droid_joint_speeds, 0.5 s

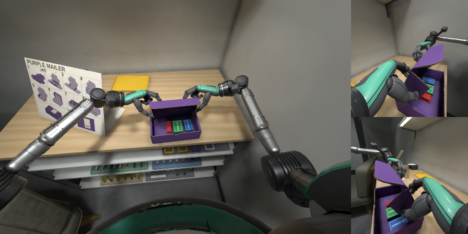R joints 27 20 -5 77 86 -83 -38, 497 -132 135, -25 61 -75, 64 69 34, 54, tips 17 12 125, 24 81 126, 6 80 125, -10 40 66, -21 39 59. L joints 39 37 -47 84 110 -49 -32, 493 31 137, -23 -62 -75, -67 66 -35, 53, tips 17 -13 125, 24 -82 126, 6 -80 125, -10 -40 66, -22 -39 60. Torso joints 344. Base. Head -7 50. Camera 93 -9 575, 61 -8 -78, -12 -99 0

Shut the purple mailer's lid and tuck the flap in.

[-0.26, 0.08, -0.04, 0.40, -0.34, 0.27, 0.25, 0.48, -0.003, 0.003, -0.002, 0.000, 0.000, 0.000, 0.000, 0.000, 0.000, 0.000, 0.000, 0.000, 0.000, 0.000, 0.000, 0.07, 0.20, -0.31, 0.33, -0.59, 0.37, 0.67, 0.47, -0.002, 0.000, -0.002, 0.000, 0.002, -0.002, 0.000, 0.000, 0.000, 0.000, 0.000, 0.000, 0.000, 0.000, 0.000, -0.001, 0.000, 0.000, 0.000, 0.00, 0.00]
